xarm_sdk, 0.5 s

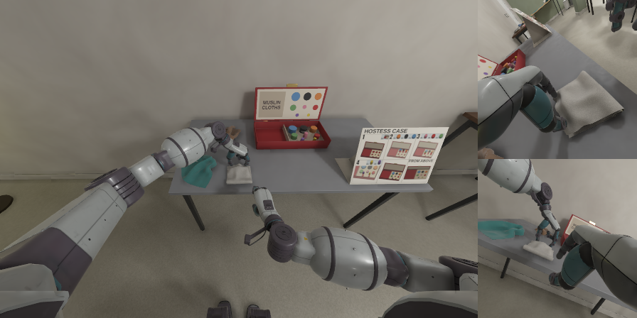R 473 -71 79, 51 17 -85, 86 0 51, 24, tips 21 27 153, 22 89 154, 8 54 93. L 720 1 35, 0 0 -100, -1 100 0, 38, tips 21 -18 153, 22 -98 155, 9 -54 93. Base. Head 0 48. Camera 127 0 732, 67 0 -74, 0 -100 0
right.set_servo_cartesian([472.7, -71.3, 78.6, 148.8, -8.5, 94.9])
right.set_gripper_position(173)
right.move_thumb(21.4, 27.1, 152.7)
right.move_index(22.3, 89.4, 154.4)
right.move_middle(8.5, 54.1, 92.6)
left.set_servo_cartesian([720.1, 1.0, 35.5, 180.0, -0.2, -179.5])
left.set_gripper_position(271)
left.move_thumb(21.0, -17.8, 153.3)
left.move_index(21.5, -97.8, 154.7)
left.move_middle(8.8, -54.4, 92.8)
base.move(0.0, 0.0, 0.0)
head.move(0.0, 47.9)

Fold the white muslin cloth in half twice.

right.set_servo_cartesian([472.7, -71.3, 78.7, 148.8, -8.5, 94.9])
right.set_gripper_position(174)
right.move_thumb(21.5, 27.0, 152.7)
right.move_index(22.2, 89.4, 154.3)
right.move_middle(8.5, 53.8, 92.3)
left.set_servo_cartesian([719.8, 0.9, 68.2, 180.0, -0.2, -179.5])
left.set_gripper_position(273)
left.move_thumb(21.2, -17.5, 153.3)
left.move_index(21.2, -97.1, 154.7)
left.move_middle(8.7, -54.2, 92.6)
base.move(-0.1, 0.0, 0.0)
head.move(0.1, 47.9)
